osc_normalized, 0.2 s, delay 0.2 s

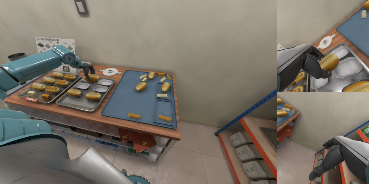R 482 -299 272, 0 0 -100, 100 0 0, 96, tips 15 -12 123, 21 106 124, 4 106 125. L 445 605 124, 0 0 -100, -87 -49 0, 44, tips 15 -16 125, 21 -75 126, 4 -75 126. Base. Head 32 44. Camera 159 43 495, 61 38 -69, 52 -85 0

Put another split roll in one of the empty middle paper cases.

[0.000, 0.000, 0.000, 0.000, 0.000, 0.000, -1.00, 0.000, 0.000, 0.000, 0.000, 0.000, 0.000, 0.000, 0.000, 0.000, -0.088, 0.218, -0.093, 0.000, 0.009, -0.066, 0.39, 0.000, 0.000, 0.000, 0.000, 0.000, 0.000, 0.000, 0.000, 0.000, 0.000, 0.000, 0.000, 0.000, 0.000]
